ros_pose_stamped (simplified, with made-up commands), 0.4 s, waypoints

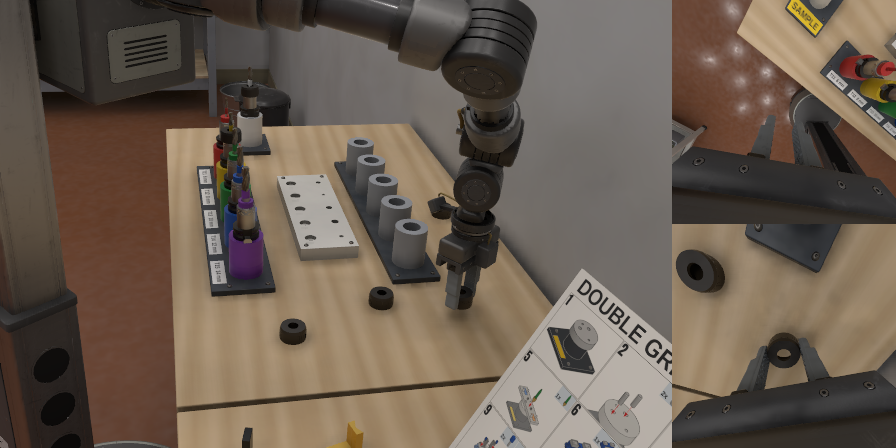R 405 -518 38, 1 0 -100, 100 1 1, 41. L 380 335 262, 0 0 -100, -20 -98 0, 25. Base. Camera -554 -1063 738, 67 58 -47, 68 -73 6
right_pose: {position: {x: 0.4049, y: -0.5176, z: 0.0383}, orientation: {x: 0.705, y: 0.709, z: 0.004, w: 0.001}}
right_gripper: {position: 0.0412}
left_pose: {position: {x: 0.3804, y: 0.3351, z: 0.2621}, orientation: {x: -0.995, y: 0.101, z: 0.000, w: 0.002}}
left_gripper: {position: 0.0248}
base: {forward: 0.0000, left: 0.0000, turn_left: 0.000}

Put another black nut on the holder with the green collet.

right_pose: {position: {x: 0.3865, y: -0.3843, z: 0.1008}, orientation: {x: 0.524, y: 0.851, z: 0.001, w: -0.001}}
right_gripper: {position: 0.0316}
left_pose: {position: {x: 0.3802, y: 0.3360, z: 0.2620}, orientation: {x: -0.995, y: 0.101, z: 0.000, w: 0.002}}
